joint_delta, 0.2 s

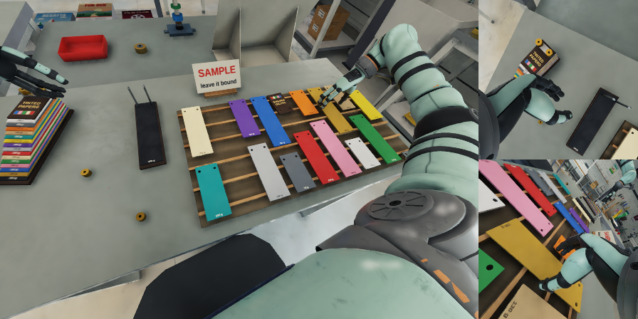R joints 34 81 -9 57 160 -129 -53, 439 -557 39, 1 0 -100, 11 99 0, 66, tips 13 0 104, 18 78 105, 3 79 105. L joints 130 51 -128 69 -58 77 -112, 621 159 148, -18 -70 -69, -33 -62 71, 30, tips 13 -18 104, 20 -60 106, 5 -61 105. Torso joints 176. Base. Head -26 49. Camera 171 -36 425, 42 -28 -86, -42 -90 9

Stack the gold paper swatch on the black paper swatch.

R491491505502484514492501t500500500i500500500m500500500 L500500500500500500500501t500501500i500500500m500500500 B500500500
